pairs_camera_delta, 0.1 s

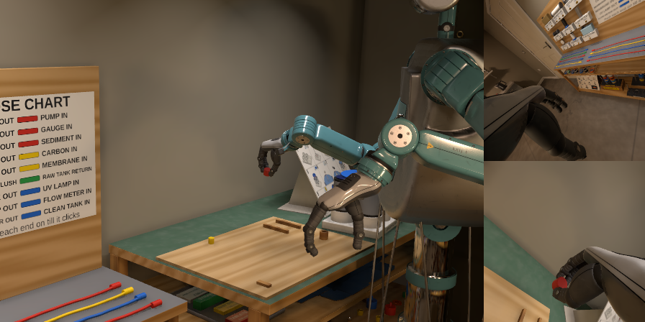R 83 29 1978, -12 85 52, -60 -48 64, 14, tips 15 32 124, 23 61 126, 5 60 125. L 170 153 1142, -3 98 21, 94 -4 34, 77, tips 15 -1 124, 24 -93 126, 7 -93 126. Base. Camera 658, 3 -98 -21

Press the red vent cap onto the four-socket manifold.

R: position x=+17 y=-38 z=+41 rotation rx=-1.0 ry=+12.1 rz=+3.2 grip=-13 thumb thumb_x=+4 thumb_y=+25 thumb_z=-10 index index_x=-3 index_y=-16 index_z=-6 middle middle_x=+0 middle_y=-10 middle_z=-5 | L: position x=+0 y=+0 z=+0 grip=-1 thumb thumb_x=+0 thumb_y=+0 thumb_z=+0 index index_x=+0 index_y=-1 index_z=+0 middle middle_x=+0 middle_y=+0 middle_z=+0
